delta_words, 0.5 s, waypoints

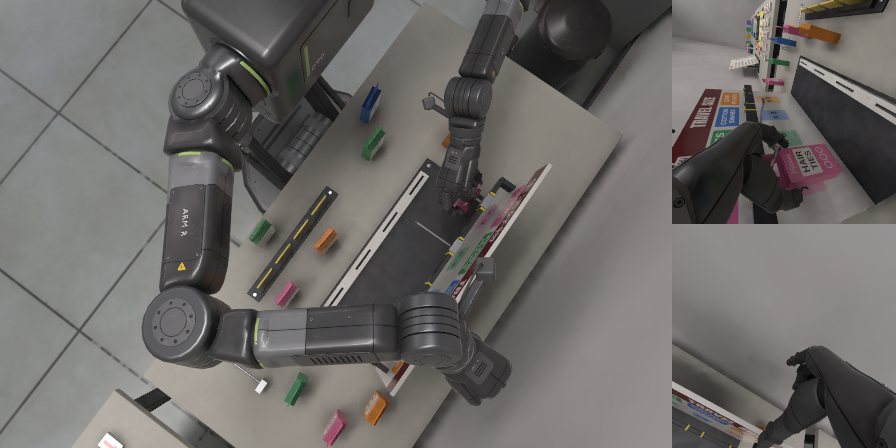R 203 831 -87, 0 100 0, 81 0 -59, 72, tips 15 -12 123, 16 105 124, 6 44 74, -10 40 66, -21 39 59. L 277 1118 208, 53 74 -41, 61 0 79, 62, tips 15 -9 124, 24 -85 125, 7 -85 125, -10 -42 58, -22 -41 52. Base. Camera 1302, 0 99 13, 100 0 0

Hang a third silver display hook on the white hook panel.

R right 0 tipaway 0 close 1t500500500i500500500m500500501r500500501l500500500 L left 50 up 33 away 49 open 8t500505500i500496500m500496500r500501507l501501505 B500500500
